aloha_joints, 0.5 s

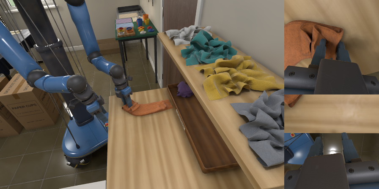R joints -24 27 81 11 -97 -45, 561 50 104, 8 25 -97, 95 -31 0, 44. L joints 0 2 101 -2 -92 -77, 486 225 19, 19 4 -98, -96 -22 -19, 27. Torso joints 682. Base. Camera 1118 -66 668, -64 41 -65, 59 80 -8
[0.000, 0.026, 1.764, -0.044, -1.603, -1.349, 0.29, -0.425, 0.465, 1.414, 0.200, -1.700, -0.790, 0.47, 0.682, 0.000, 0.000, 0.000]

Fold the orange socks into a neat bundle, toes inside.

[0.003, 0.035, 1.748, -0.043, -1.593, -1.352, 0.14, -0.425, 0.467, 1.411, 0.200, -1.699, -0.790, 0.47, 0.682, 0.000, 0.000, 0.000]
